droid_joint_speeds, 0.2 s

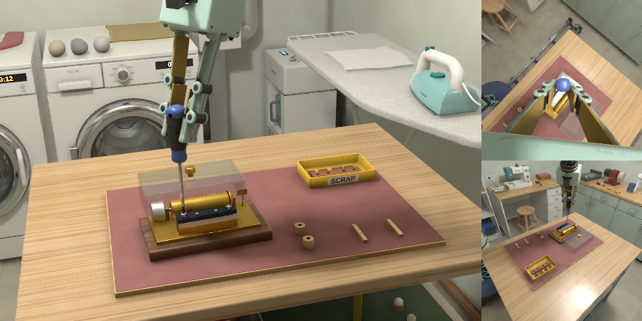R joints 45 32 100 26 48 -98, 658 -475 246, 27 19 -94, 58 -81 1, 32. Torso joints 145. Camera 755 580 652, -17 -90 -41, -98 20 -3

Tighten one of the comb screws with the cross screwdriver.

[-0.03, -0.07, 0.14, 0.02, -0.25, 0.45, 1.00, 0.000]
